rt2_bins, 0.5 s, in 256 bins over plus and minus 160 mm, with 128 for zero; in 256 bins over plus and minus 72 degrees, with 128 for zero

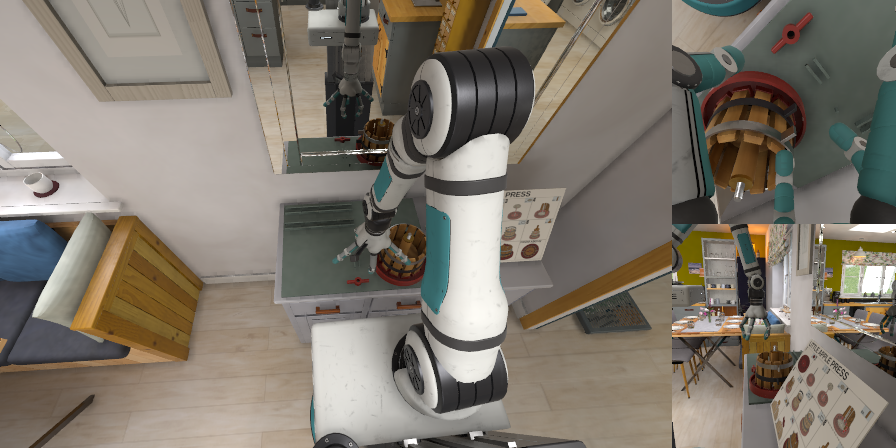R 426 32 210, 0 -1 -100, 99 -12 0, 92, tips 0 -60 147, 110 -36 132, 30 42 147, -30 41 147, -113 -37 129. Base. Camera 12 181 1017, 55 -5 -83, -9 -100 0

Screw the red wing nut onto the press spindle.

0 118 151 54 128 128 137 168 128 140 128 128 128 128 121 119 128 134 119 128 128 128 128 128 128 128
